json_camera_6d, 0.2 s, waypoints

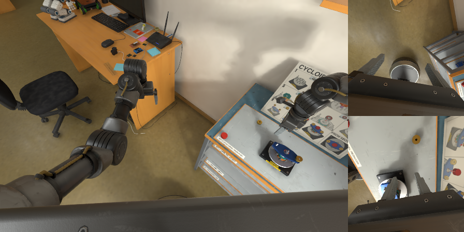R 501 63 749, -1 56 83, 68 -60 41, 46. L -149 -69 790, 0 55 83, 100 -4 3, 110. Base. Camera 768, 0 -55 -83
{"right": {"position": [0.501, 0.063, 0.749], "rotation": [-0.730, -0.571, 0.374, 0.683, -0.604, 0.411], "gripper": 0.046}, "left": {"position": [-0.149, -0.069, 0.790], "rotation": [-0.050, -0.833, 0.551, 0.999, -0.041, 0.028], "gripper": 0.110}, "base": [0.000, 0.000, 0.000]}

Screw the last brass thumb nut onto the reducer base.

{"right": {"position": [0.490, 0.038, 0.783], "rotation": [-0.961, -0.231, 0.153, 0.277, -0.802, 0.529], "gripper": 0.046}, "left": {"position": [-0.150, -0.069, 0.790], "rotation": [-0.050, -0.832, 0.552, 0.999, -0.042, 0.027], "gripper": 0.110}, "base": [0.000, 0.000, 0.000]}
